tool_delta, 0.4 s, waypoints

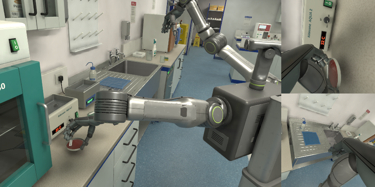R 200 142 1434, 0 100 0, -44 0 90, 114, tips 18 -13 147, 25 124 148, 5 125 149, -15 125 145, -33 123 122. L -277 638 847, -42 74 -52, 81 5 -58, 81, tips 18 -6 148, 25 -108 149, 5 -101 149, -15 -99 145, -33 -102 130. Camera 694, 3 39 92, 100 -7 0

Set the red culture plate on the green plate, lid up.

R500500500500500500500 L588434393528502532485t502490500i498510500m500501500r500500500l500500500
